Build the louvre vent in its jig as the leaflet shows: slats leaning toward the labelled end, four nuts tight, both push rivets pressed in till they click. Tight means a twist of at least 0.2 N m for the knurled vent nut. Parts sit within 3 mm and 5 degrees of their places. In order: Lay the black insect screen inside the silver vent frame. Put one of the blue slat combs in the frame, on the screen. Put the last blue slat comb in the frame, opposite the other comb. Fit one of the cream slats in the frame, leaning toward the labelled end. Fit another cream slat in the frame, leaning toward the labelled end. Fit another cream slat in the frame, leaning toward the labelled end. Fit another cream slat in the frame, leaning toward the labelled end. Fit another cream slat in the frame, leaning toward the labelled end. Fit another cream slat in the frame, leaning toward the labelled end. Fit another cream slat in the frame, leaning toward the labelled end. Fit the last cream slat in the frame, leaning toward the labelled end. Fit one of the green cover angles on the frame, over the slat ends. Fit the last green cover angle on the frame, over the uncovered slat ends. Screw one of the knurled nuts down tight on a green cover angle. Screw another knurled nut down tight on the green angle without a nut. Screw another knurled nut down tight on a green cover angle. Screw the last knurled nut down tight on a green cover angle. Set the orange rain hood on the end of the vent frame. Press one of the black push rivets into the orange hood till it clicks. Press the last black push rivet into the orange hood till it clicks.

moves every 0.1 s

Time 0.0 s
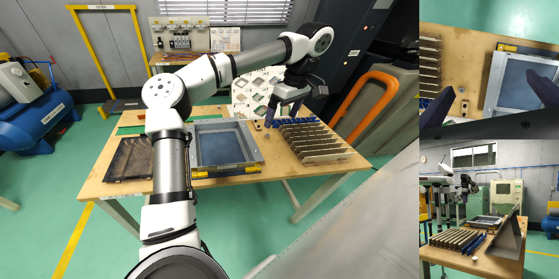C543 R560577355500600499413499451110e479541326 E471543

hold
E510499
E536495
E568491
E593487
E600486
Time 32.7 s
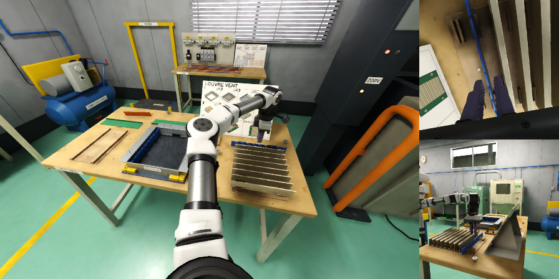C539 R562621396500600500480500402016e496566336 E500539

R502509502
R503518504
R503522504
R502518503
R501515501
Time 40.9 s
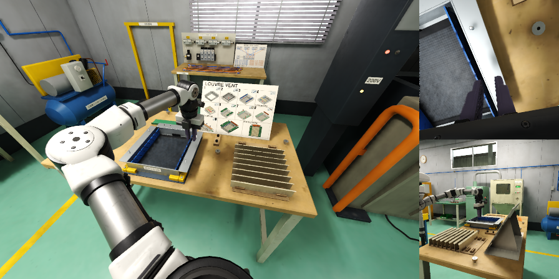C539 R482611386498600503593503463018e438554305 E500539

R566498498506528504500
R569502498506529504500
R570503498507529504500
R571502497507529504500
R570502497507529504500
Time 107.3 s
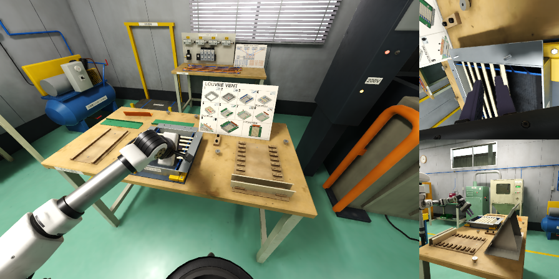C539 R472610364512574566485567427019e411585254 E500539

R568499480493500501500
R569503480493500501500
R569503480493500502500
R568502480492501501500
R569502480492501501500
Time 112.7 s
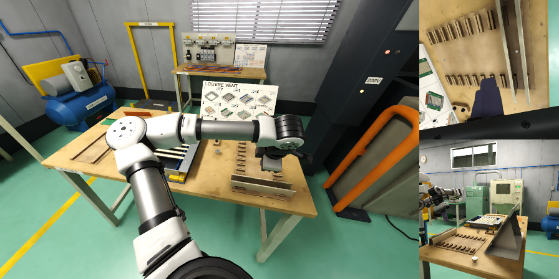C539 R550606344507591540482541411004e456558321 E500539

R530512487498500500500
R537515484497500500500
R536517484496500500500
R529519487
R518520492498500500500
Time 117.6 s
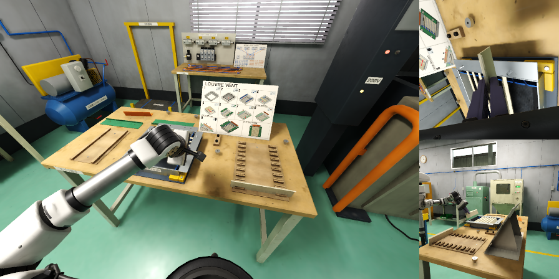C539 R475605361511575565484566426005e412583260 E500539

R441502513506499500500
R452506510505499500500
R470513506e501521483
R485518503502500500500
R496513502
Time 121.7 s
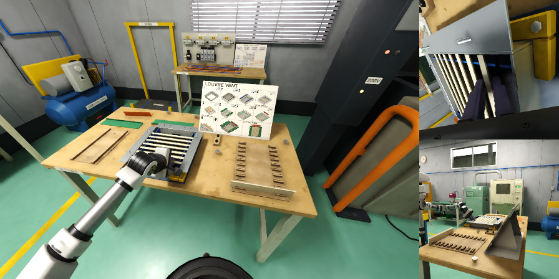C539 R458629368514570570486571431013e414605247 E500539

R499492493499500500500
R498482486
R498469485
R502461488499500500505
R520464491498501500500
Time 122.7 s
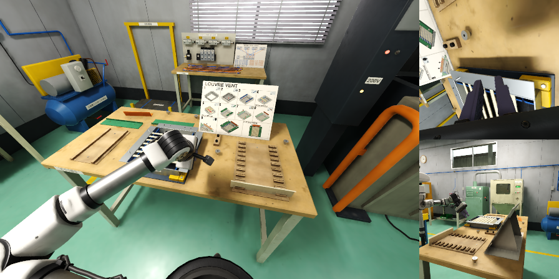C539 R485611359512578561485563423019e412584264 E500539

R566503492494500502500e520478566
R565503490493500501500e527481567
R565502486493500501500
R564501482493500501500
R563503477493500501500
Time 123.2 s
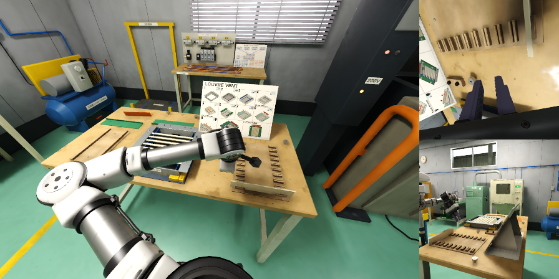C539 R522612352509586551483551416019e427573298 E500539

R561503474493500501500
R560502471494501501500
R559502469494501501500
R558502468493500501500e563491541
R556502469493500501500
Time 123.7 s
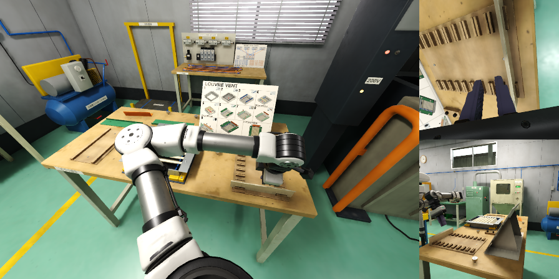C539 R553613336507591540482541411019e456564323 E500539

R550505473494500501500
R540509478496500501500
R524514486
R511518494499501499500
R503513498
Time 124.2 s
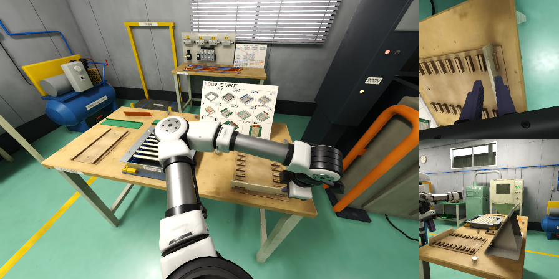C539 R567620328506593536481536409019e477564332 E500539

hold
R500500500500500500500
hold
hold
R501508504499500500500
R501516507498500500500
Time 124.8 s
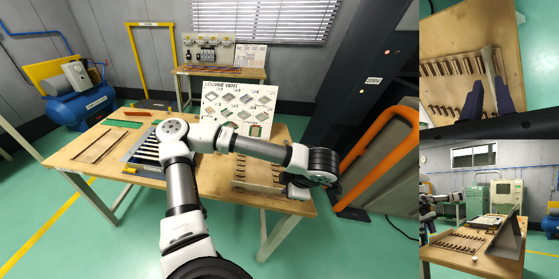C539 R567622329506594535481535408019e477565332 E500539

R501518508
R501515506499500500500
R501513505
R501512504
R500508503
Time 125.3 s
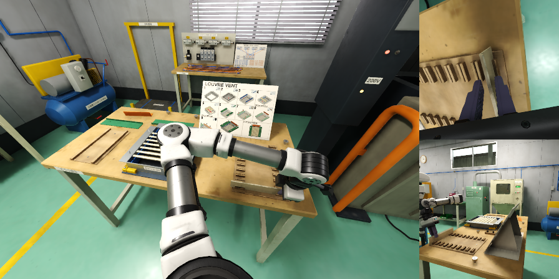C539 R568629332506594533481534408019e477570333 E500539

hold
R500500500
R500500500500500500481
hold
hold
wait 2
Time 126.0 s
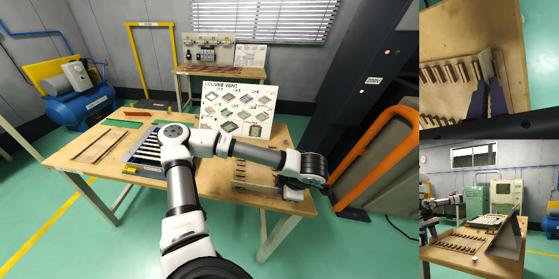C539 R568630332506594533481534408006e477570333 E500539

hold
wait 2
R500494500
R500486499
R500477499
R499470500
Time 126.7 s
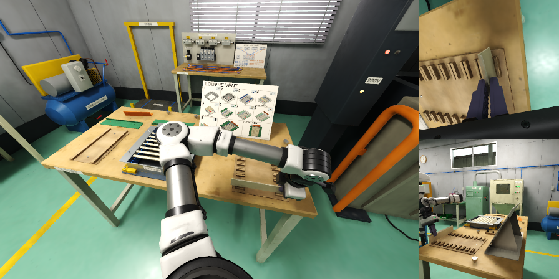C539 R568625332506594533481534408005e476568333 E500539

R495457503e494483495
R486450507502500500500e485481491
R466462515504500500500e464488484
R447481523506500500500e443501476
R437494528507500499500e432510467
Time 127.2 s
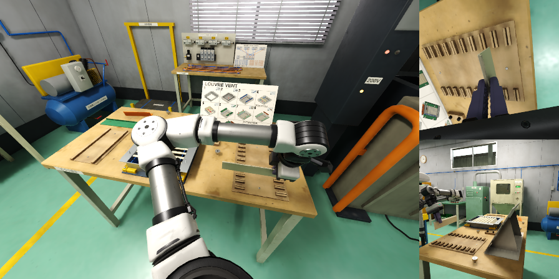C539 R555606338507592538481539410005e462562326 E500539

R435499529507499499500e434515461
R435500528507499500500
R434500527508500500500
R433499525508500500500
R432499521508499499500
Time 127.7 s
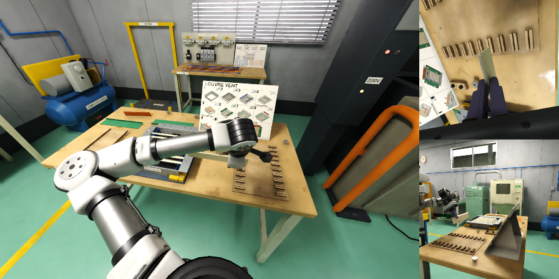C539 R521606352509586550482551416005e430571301 E500539

R432499517507499499500
R431500513507500499500
R430500508508500500500e473532432
R430500503508499500500
R430499501508499499500
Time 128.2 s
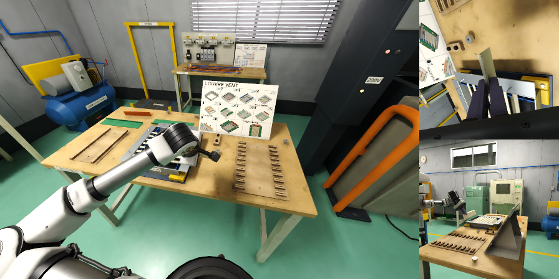C539 R489605357510579560483561422005e413586267 E500539

R431499501508499499500
R439502500507500500500
R450507500505500500500
R469513500503500500500
R484518500502499500500
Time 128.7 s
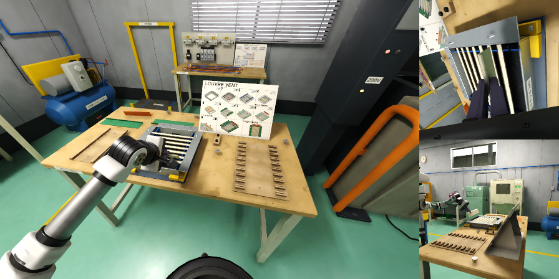C539 R457608357511571569485570430005e412599242 E500539

R496513500
R499505500
hold
hold
hold
R500508500
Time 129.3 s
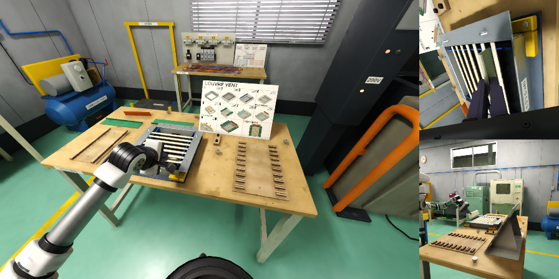C539 R456611357511571570485571431005e413602240 E500539

R500515500
R500517500
R501515500500501500500
R501511499499501499500
R500508498499501498500
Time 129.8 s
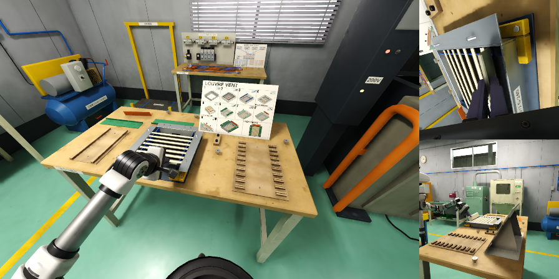C539 R456618357512571570485571431005e414606239 E500539

R499507496500501498500
R498508494
R498510494
R499510496498500500500
R499507499
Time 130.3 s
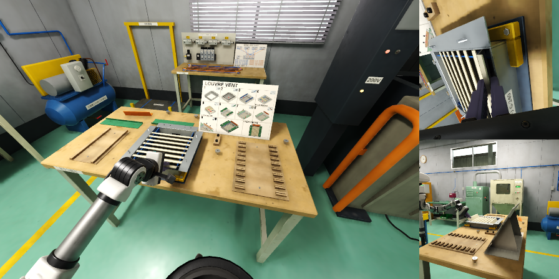C539 R456622355514570570486572432007e416610235 E500539

hold
hold
R500500500500500500500
hold
hold
hold
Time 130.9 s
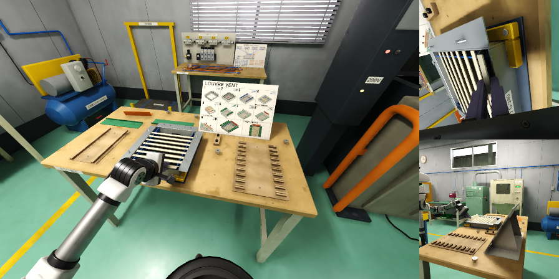C539 R456622355514570570486571431007e416610235 E500539

R500500500500500500510
R500500500500500500505
hold
hold
hold
hold
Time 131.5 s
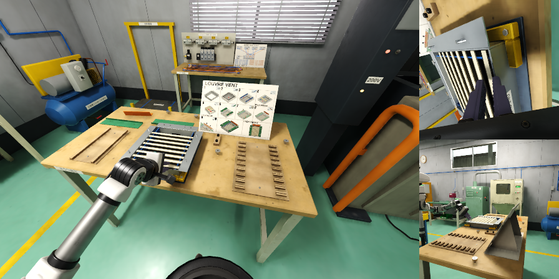C539 R456622355514570570486571431012e416610235 E500539

hold
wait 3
R498492491498500500500
R496482483
R495469483
R497462489
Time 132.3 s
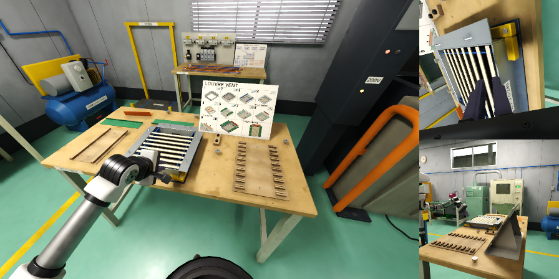C539 R454613350514571569486570430012e415605232 E500539

R499464493
R500472496
R500484498
hold
hold
hold
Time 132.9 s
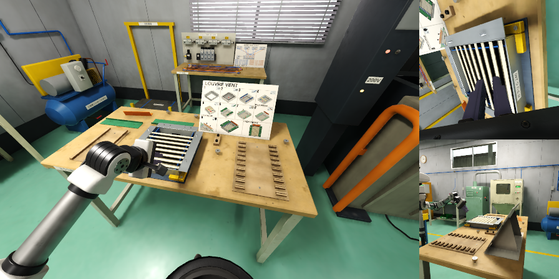C539 R454603348514571569486570430012e413598232 E500539

B501501500
B503504500
B507508501
B512513501
B516518501
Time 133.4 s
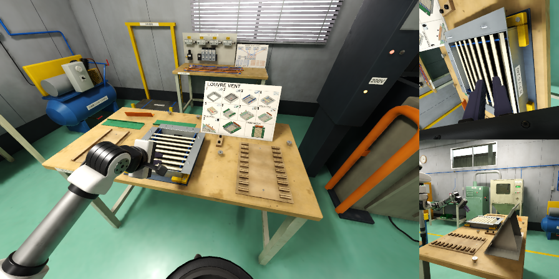C539 R454603348514571569486570430012e414598231 E500539

B520522502
B523526502
B526530502
B529534502
B531537503
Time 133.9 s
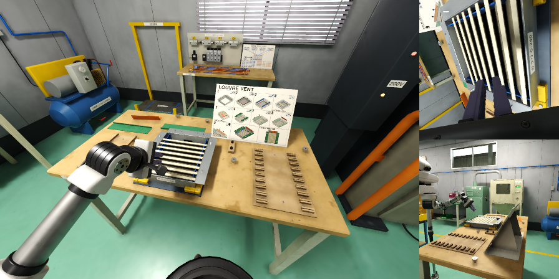C539 R454603348514571569486570430012e413598232 E500539

B534539504
B536541504
B538543503
B539544503
B540545503
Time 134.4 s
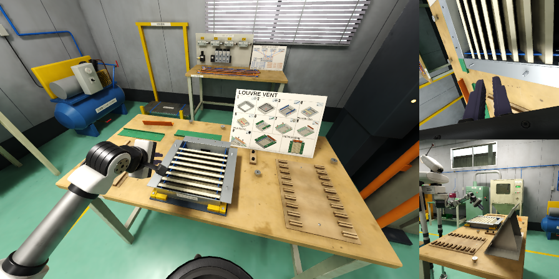C539 R454603348514571569486570430012e416598230 E500539

B540546504
B540547504
B540546504
B539545503
B538543503
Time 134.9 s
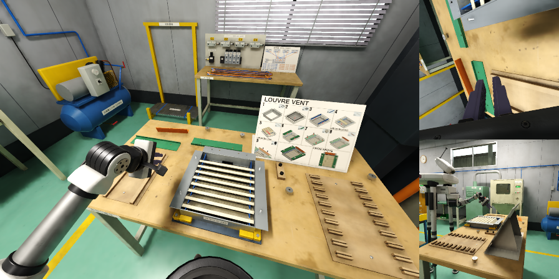C539 R454603348514571569486570430012e415598230 E500539

B536541503
B534539503
B532537503
B529534503
B526530503
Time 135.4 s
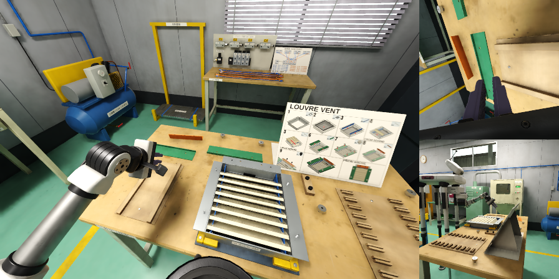C539 R454603348515571569486570430012e413598232 E500539

B523526502
B520522501
B516518501
B512514501
B508509501
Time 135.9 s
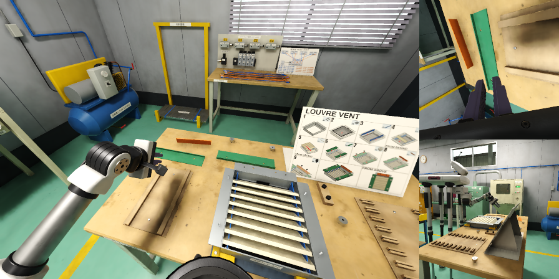C539 R454603348515571569486570430012e414598232 E500539

B504504501
hold
hold
hold
hold
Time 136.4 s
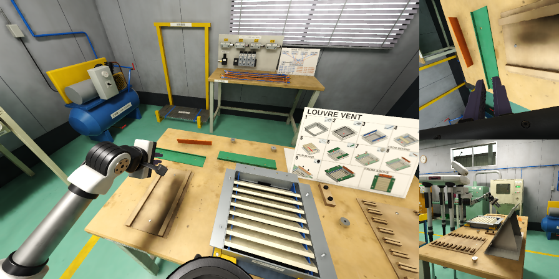C539 R454603348514571569486570430012e413598232 E500539

R504502508496500501508
R507505518491501502500
R511508528486501503500
R514510535482501504500
R518511542478501506500
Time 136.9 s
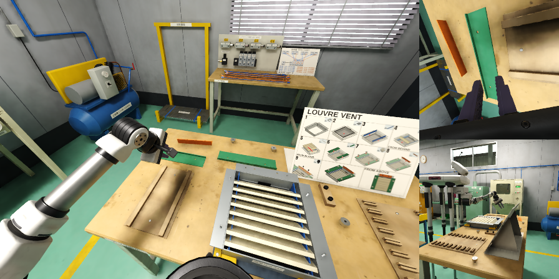C539 R459607361512585551482552417020e411586251 E500539

R519512547475502507500
R520512550474502507500
R520511549474502506500
R518513543477501506500
R515516536481501505500
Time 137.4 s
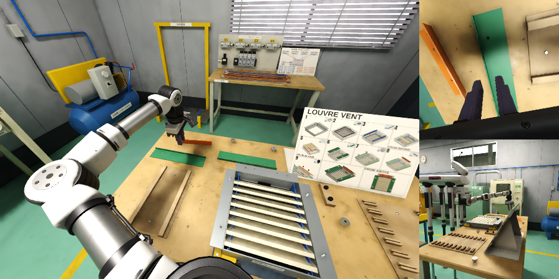C539 R468614384502600508475509403020e426569296 E500539

R510525524488501504500
R505533513494501502500
R501533505498500501500
R499526502
R500514500500500500500
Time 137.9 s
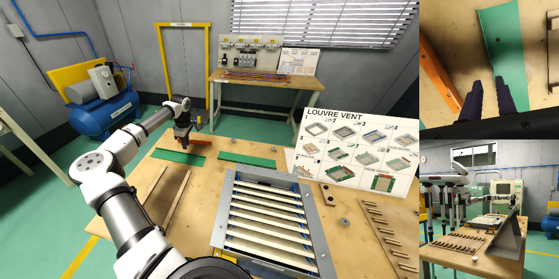C539 R471627390500600499475499403020e435573308 E500539

hold
R500500500
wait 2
R499508497
R498516495500499500500
R498519496
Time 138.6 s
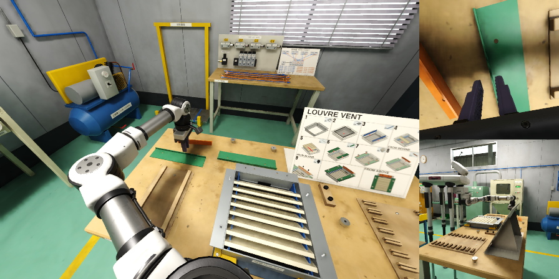C539 R470631389500600499475499403020e434575307 E500539

R499516498
R500514499
R500512499
R500508500
hold
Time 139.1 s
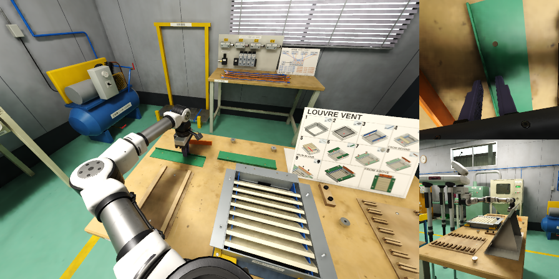C539 R470638388500600499475499403020e433578306 E500539

hold
R500500500500500500480
hold
hold
hold
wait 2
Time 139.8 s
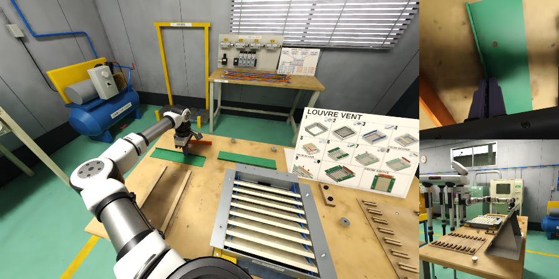C539 R470638388500600499475499403002e433579307 E500539

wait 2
R500490500
R500477500e501492501
R500463500
R501455498500499500500
R504452492500493500500
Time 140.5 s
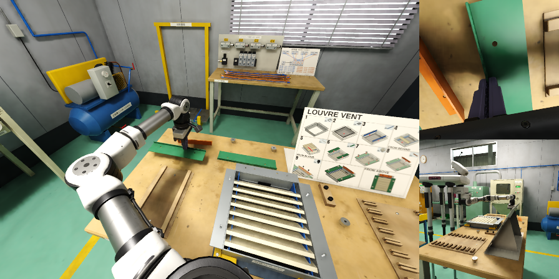C539 R470625388500600499476499403002e434573306 E500539

R508456483500486500500
R513472472500478501500
R518489463500471500500
R521499456500465500500
R522500452500462499500
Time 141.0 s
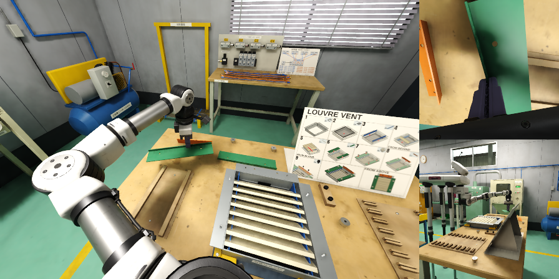C539 R476612375500600500512500401002e429565298 E500539

R524500450499461499500
R524500450499460499500
R524500451499461500500
R523500452499463500500
R520500457499467499500
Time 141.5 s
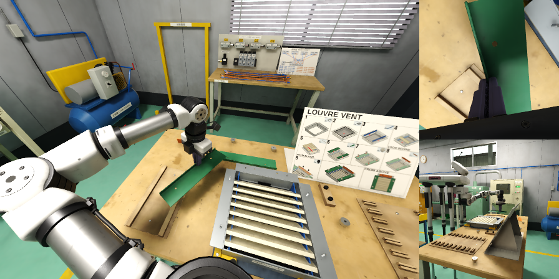C539 R490612348500600500577500437002e423558287 E500539

R518500463499471499500
R515500470499475499500
R512501476500480500500
R508507484500487500500
R504512490499493500500
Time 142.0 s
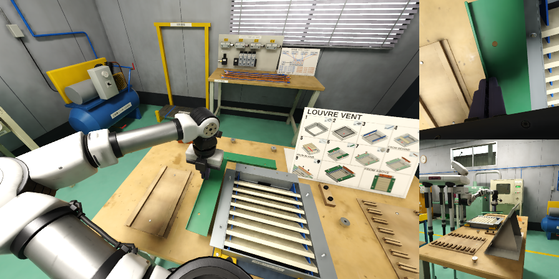C539 R497613333500600500596501472002e423553282 E500539

R502510496
hold
hold
hold
hold
R510500497e503502508
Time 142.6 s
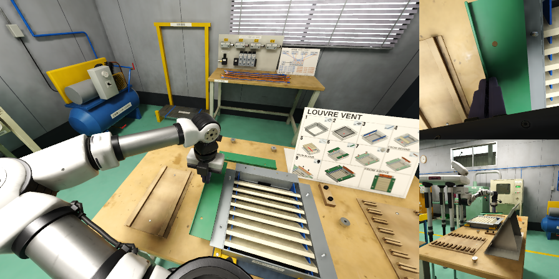C539 R497616332500600499597500475002e423553282 E500539

R521500494499500500500
R528500492498500500500
R528500492497500500500
R523503493
R516507495499500500500
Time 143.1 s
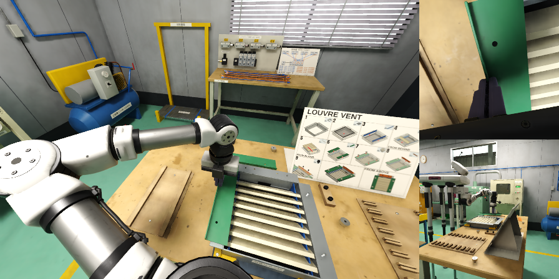C539 R509617329499600497597500475002e429552292 E500539

R508509497
R503510499
R501513500
R500513501
R500508500
